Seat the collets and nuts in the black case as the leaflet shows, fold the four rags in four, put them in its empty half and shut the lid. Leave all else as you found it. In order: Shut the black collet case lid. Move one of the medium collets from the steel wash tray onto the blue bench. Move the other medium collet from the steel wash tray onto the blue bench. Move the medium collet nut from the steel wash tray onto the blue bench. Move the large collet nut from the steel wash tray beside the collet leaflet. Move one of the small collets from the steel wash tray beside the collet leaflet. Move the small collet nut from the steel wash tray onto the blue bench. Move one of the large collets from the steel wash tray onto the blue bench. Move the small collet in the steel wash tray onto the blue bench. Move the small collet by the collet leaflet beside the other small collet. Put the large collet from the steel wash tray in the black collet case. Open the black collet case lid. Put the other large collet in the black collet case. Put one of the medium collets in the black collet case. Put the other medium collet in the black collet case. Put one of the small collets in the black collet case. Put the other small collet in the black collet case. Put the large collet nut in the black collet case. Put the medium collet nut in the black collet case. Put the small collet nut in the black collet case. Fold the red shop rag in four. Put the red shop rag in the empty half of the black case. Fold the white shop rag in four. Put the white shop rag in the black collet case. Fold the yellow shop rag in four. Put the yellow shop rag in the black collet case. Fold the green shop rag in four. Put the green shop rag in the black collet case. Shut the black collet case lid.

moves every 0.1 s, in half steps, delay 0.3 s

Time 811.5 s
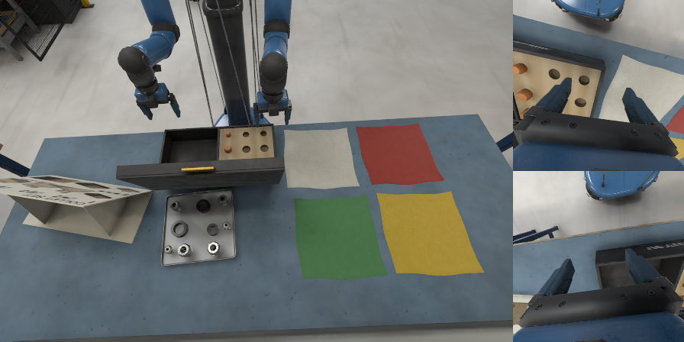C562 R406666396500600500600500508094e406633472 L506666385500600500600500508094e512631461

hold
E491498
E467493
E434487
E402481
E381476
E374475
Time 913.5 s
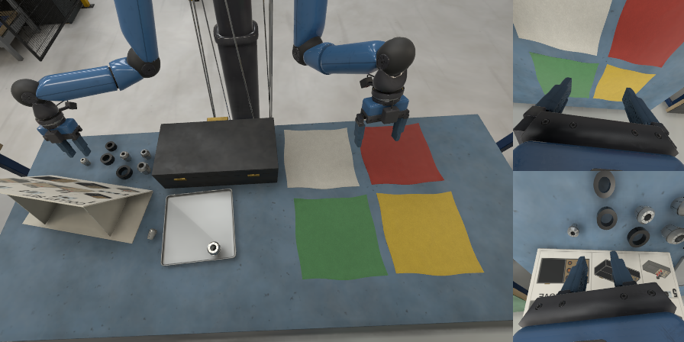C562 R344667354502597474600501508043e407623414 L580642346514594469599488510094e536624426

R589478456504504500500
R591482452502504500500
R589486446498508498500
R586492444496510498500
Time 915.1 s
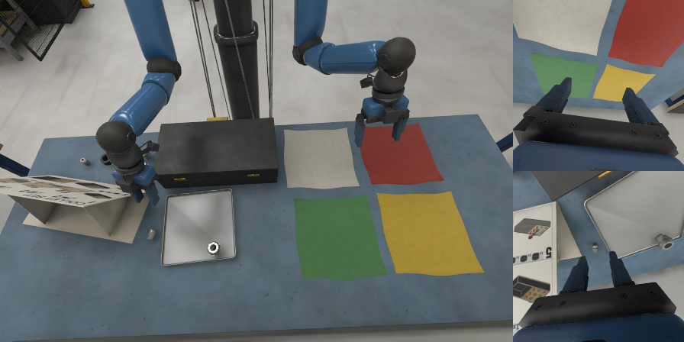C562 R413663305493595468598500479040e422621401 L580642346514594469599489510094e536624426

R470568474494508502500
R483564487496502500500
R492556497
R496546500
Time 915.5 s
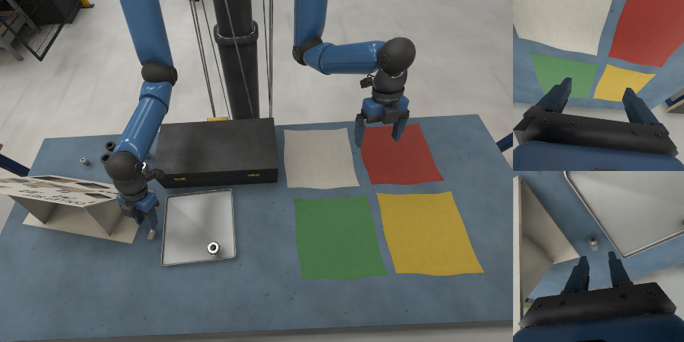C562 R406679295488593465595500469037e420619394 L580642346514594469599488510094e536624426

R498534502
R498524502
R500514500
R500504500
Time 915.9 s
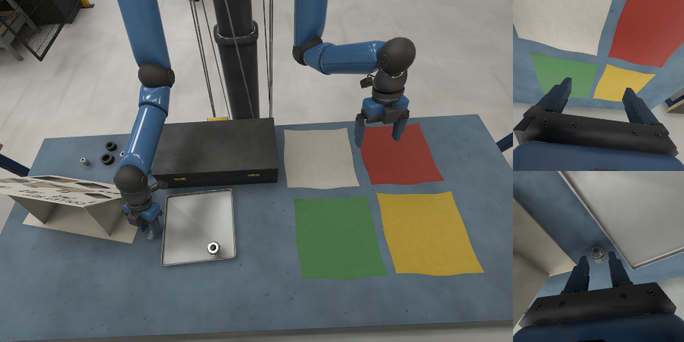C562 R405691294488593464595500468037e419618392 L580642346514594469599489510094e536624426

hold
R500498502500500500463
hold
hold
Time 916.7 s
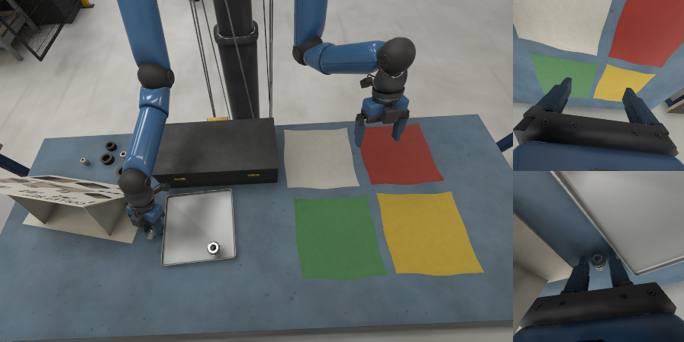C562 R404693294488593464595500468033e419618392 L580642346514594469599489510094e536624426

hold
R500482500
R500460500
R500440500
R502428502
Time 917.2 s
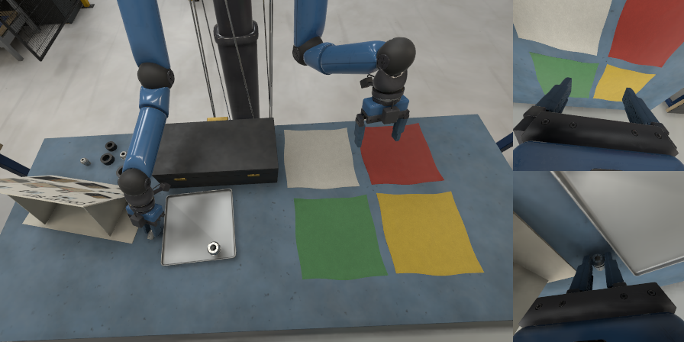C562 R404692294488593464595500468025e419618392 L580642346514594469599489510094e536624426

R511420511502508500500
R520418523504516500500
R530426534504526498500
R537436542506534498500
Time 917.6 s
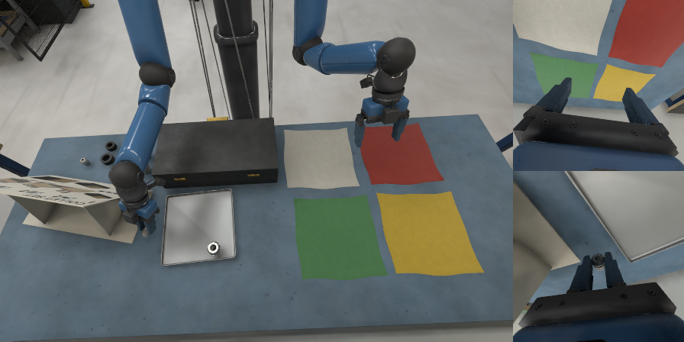C562 R405679294488593464595499468025e420619395 L580642346514594469599489510094e536624426

R529448548508536497500
R517454549508538495500
R503468542501538492500
R490480535495536490500
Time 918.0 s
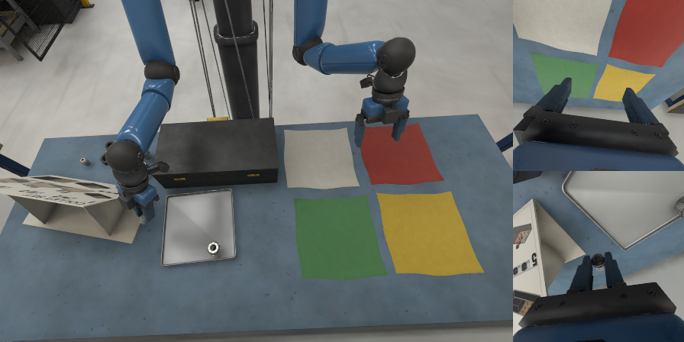C562 R412663302483594470586500448025e423621399 L580642346514594469599489510094e536624426

R478488532491534491500
R470492530491534489500
R464494531489534487500
R458498531489536489500
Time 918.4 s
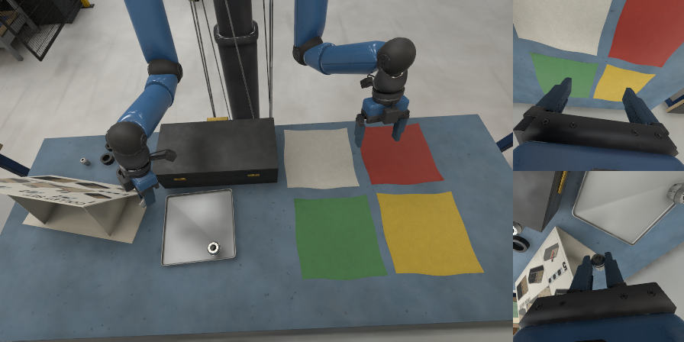C562 R411656312481595475565493425025e423622404 L580642346514594469599489510094e536624426

R456500531489536489500
R456498529489534489500
R456498529489534489500
R456498529489534489500
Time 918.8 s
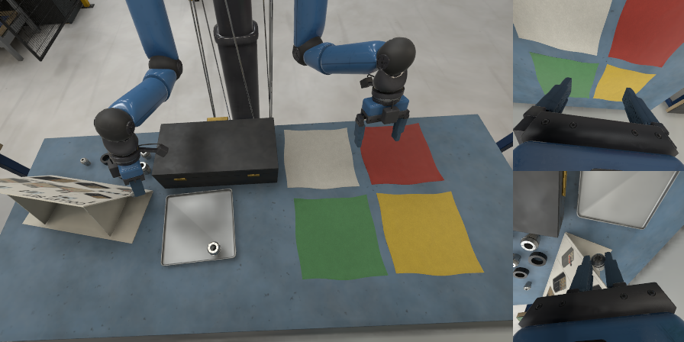C562 R403656318483595472545482412025e421623412 L580642346514594469599489510094e536624426

R456500531489534489500
R456500531489534489500
R456498531489534491500
R456498529489534491500
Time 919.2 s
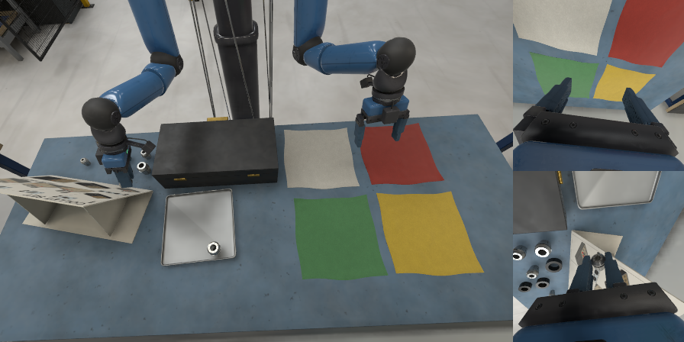C562 R393656325484594468518471406025e421624418 L580642346514594469599489510094e536624426

R456500529489534489500
R456500529489534489500
R454500527489534489500
R458502527491532489500
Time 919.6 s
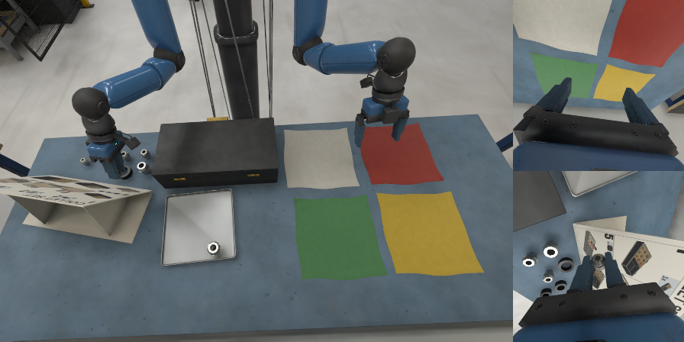C562 R383656331483592465490463408025e422625423 L580642346514594469599489510094e536624426

R475502518496520494500
R492500505
hold
hold
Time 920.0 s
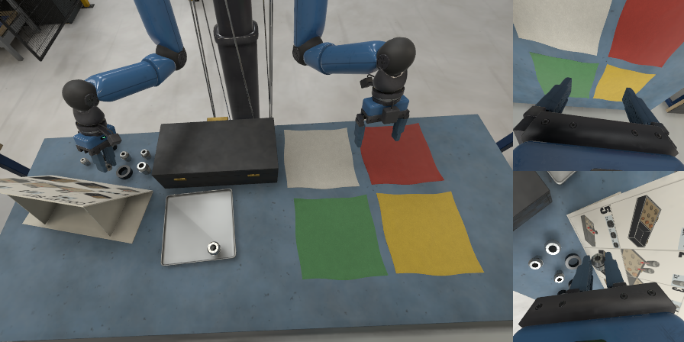C562 R374656337482591462464458416025e423625426 L580642346514594469599489510094e536624426

R479502511492512495500
R456504525483526487500
R448504530481530485500
R448506530481528485500
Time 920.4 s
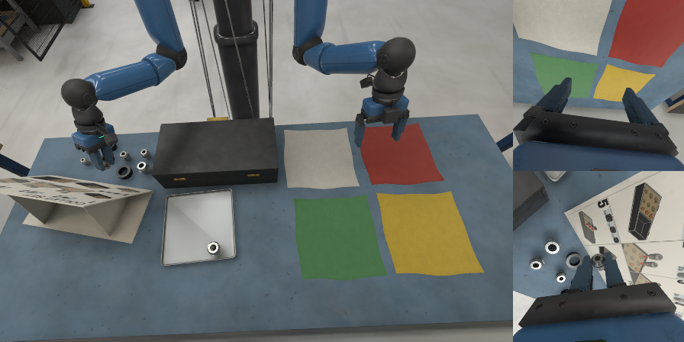C562 R373656337482591462463458417025e423625426 L580642346514594469599489510094e536624426

R450508527481528485500
R450508525481530487500
R448506526481530487500
R448508526481530487500
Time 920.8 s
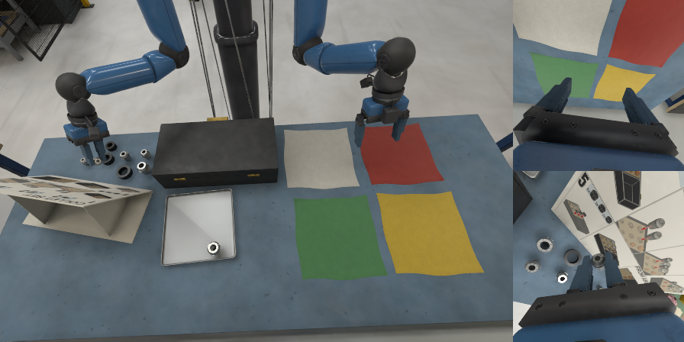C562 R361658344483586453441453435025e425625428 L580642346514594469599489510094e536624426

R446508526481530487500
R446508528481528485500
R446506528481528485500
R448508526481530487500
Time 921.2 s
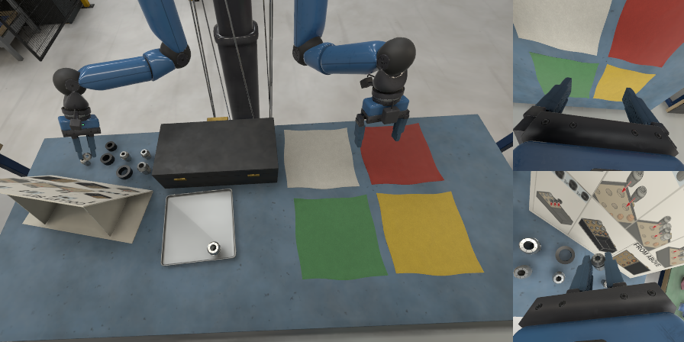C562 R350660350480581444423452458025e426625428 L580642346514594469599489510094e536624426

R448508526481530487500
R448508528481530485500
R448510530481528485500
R450514529481528485500
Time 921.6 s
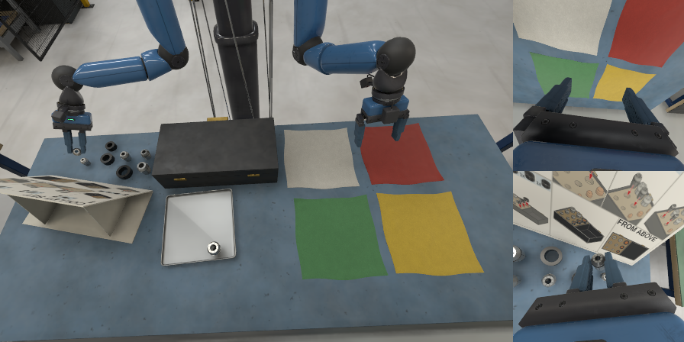C562 R338662355476574438411457484025e424625426 L580642346514594469599489510094e536624426

R450516529479528485500
R450518531477524484500
R454524533477522484500
R454526535475522484500
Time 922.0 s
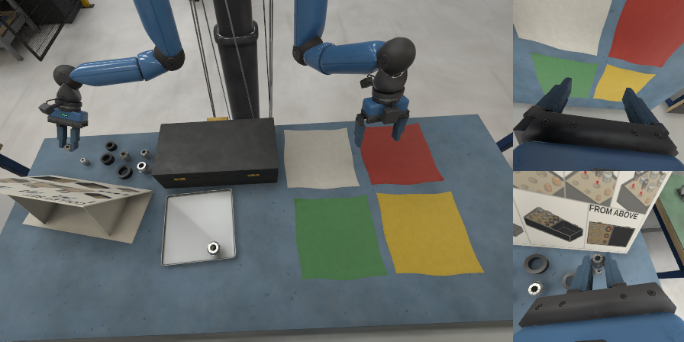C562 R324665363469566432406469513025e420625425 L580642346514594469599489510094e536624426

R456528535475520482500
R456530533475518482500
R464540529479516485500
R474548524485514489500
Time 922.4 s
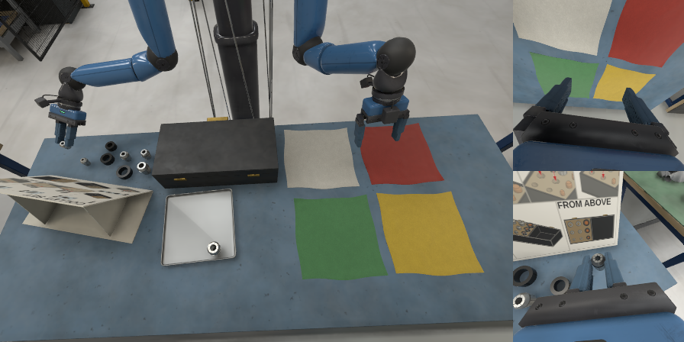C562 R315670369466558426406484531025e412624424 L580642346514594469599489510094e536624426

R485550513492508495500
R494550504
R500542502
R502530502
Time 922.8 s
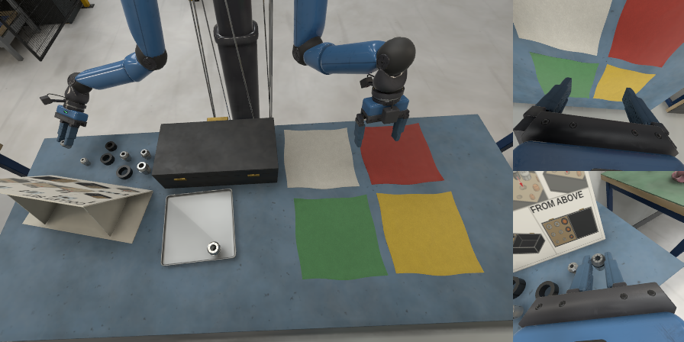C562 R308679375463550422409499542025e404623425 L580642346514594469599489510094e536624426

R502516500
hold
hold
hold
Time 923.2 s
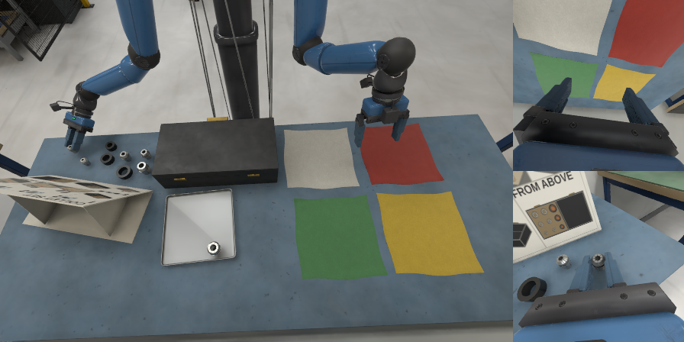C562 R308688375463550421409500542025e401622425 L580642346514594469599489510094e536624426

hold
R500508502500502498500
R500516502500502498519
R500510502
hold
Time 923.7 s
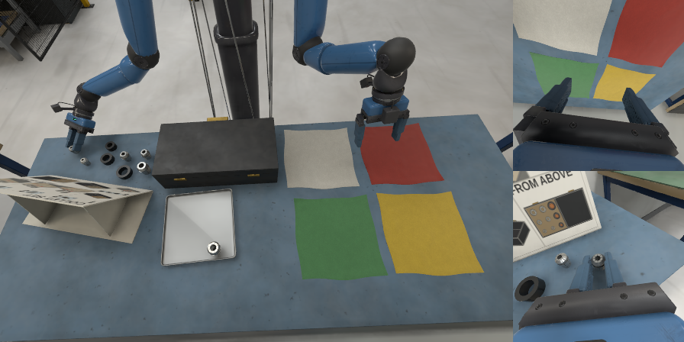C562 R308688375463550422410500543025e400622425 L580642346514594469599489510094e536624426

R502502500
hold
hold
hold
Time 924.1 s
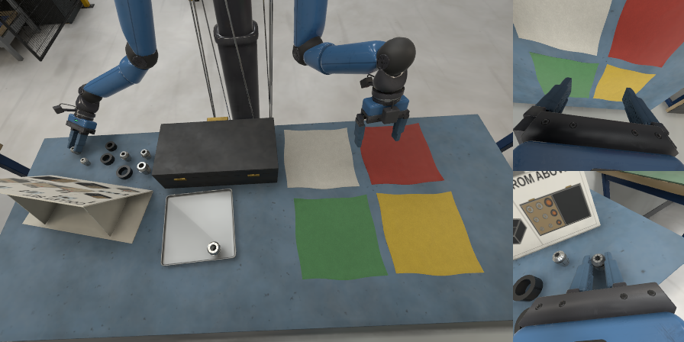C562 R308690376463550422410500543033e399621425 L580642346514594469599489510094e536624426

hold
R500482504
R503460508
R507444510
R511434507500498500500
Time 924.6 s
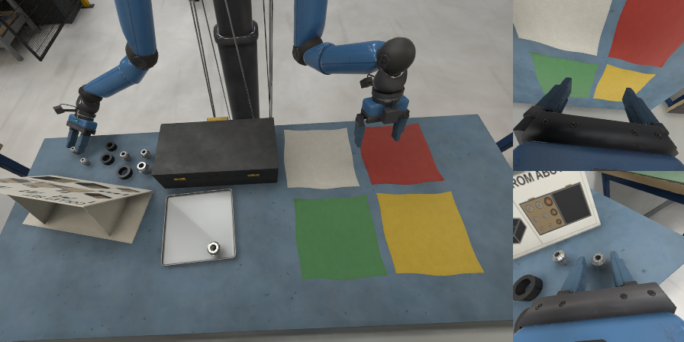C562 R308689376463550422410500543044e401622425 L580642346514594469599489510094e536624426

R518436497506494506500
R525444482515488509500
R532460470521484513500
R538472463523480516500
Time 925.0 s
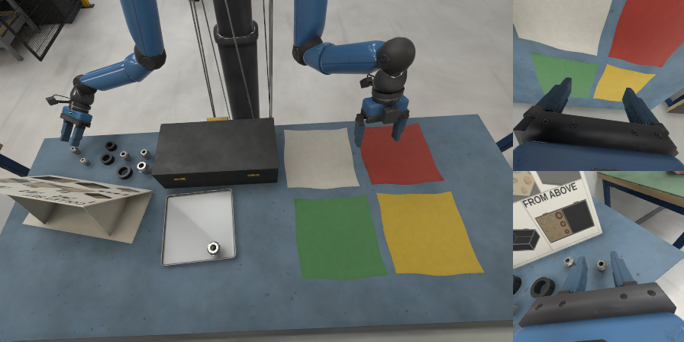C562 R310677377463551422409499542044e409624425 L580642346514594469599488510094e536624426

R541478459523478516500
R541480459525480516500
R541480461525480518500
R546482463525478518503
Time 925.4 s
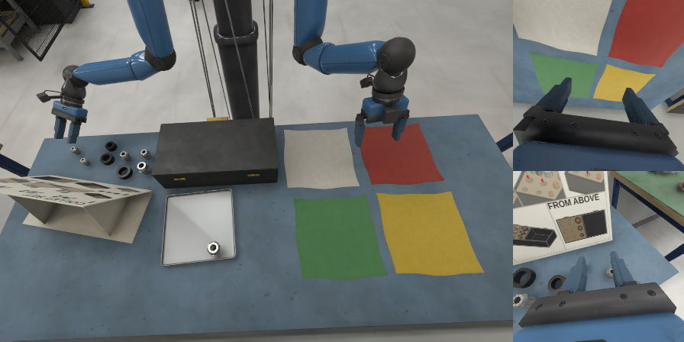C562 R318669370467560427406483529044e416624425 L580642346514594469599488510094e536624426

R548484465521476517500
R550488465519472513504
R550490467517470513500
R552490470517470513500
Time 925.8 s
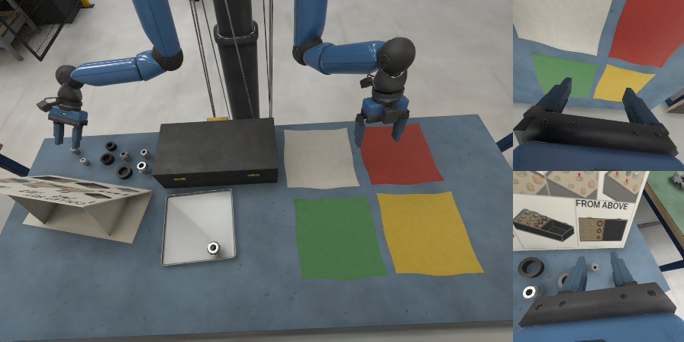C562 R327665362470569434406466508044e422625425 L580642346514594469599488510094e536624426

R552492472517470513500
R552492472517470513504
R554492472517470513500
R556494472517470513500
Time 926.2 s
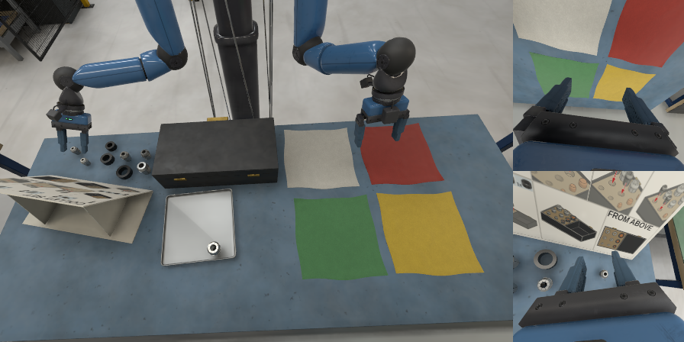C562 R339662355476575439411457482048e424625426 L580642346514594469599488510094e536624426

R554494474517470513500
R552492474515470513505
R554492472517470513500
R554492472517470513500
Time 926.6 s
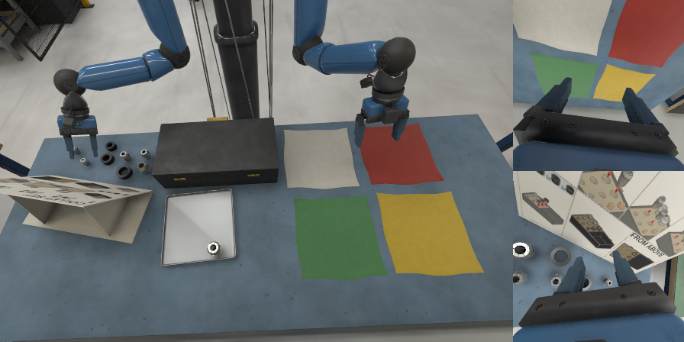C562 R351661348482581444423453457052e426625428 L580642346514594469599489510094e536624426

R552492474517470513500
R552494474517470513504
R552496474517470513500
R552496474515470513500
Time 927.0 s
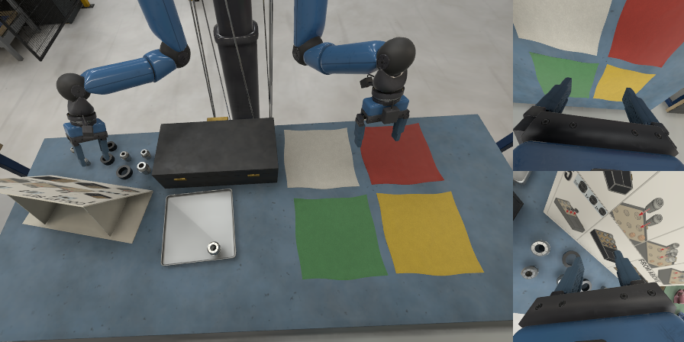C562 R363659342485586452441453434057e425625428 L580642346514594469599488510094e536624426

R554494472511468511500
R556496470507466512500
R556496470505464510500
R550496473503468508500
